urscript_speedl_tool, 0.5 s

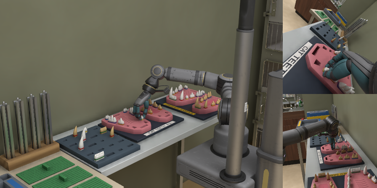R 1 755 1758, 2 100 1, -82 2 -57, 8, tips 12 26 105, 17 49 106, 3 45 105. Base. Camera 1605, 0 34 94, 100 0 0

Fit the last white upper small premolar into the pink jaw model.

speedl(in_tool([-0.001, 0.004, -0.046, 0.00, 0.00, 0.03]), a=5)
rq_move(141)
set_thumb([0.000, -0.029, 0.001])
set_index([0.000, 0.029, 0.000])
set_middle([-0.001, 0.036, 0.000])
set_base([0.000, 0.000, 0.000])
